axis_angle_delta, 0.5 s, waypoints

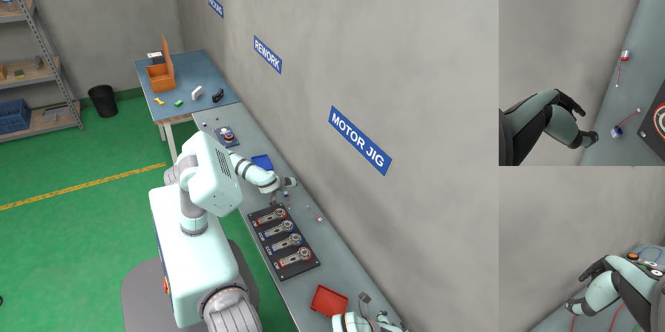R 490 -332 161, 68 40 -62, 50 -86 0, 23, tips 13 15 104, 13 64 105, 6 36 62. L 477 269 108, 20 44 -88, -98 12 -16, 20, tips 13 -17 104, 13 -62 105, 5 -37 62. Base. Camera -9 -459 1080, 28 66 -70, 92 -39 0

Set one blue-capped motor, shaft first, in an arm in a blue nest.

right position: 0.0 0.0 0.0; gripper: 2.3; thumb: 0.0 0.0 0.0; index: 0.0 -0.1 0.0; middle: 0.0 0.0 0.0
left position: 1.4 0.7 -2.3; rotation: 0.63 0.46 -0.62 14.9; gripper: 2.0; thumb: 0.0 0.0 0.0; index: 0.0 0.0 0.0; middle: 0.0 0.0 0.0
base: 0.0 0.0 0.0
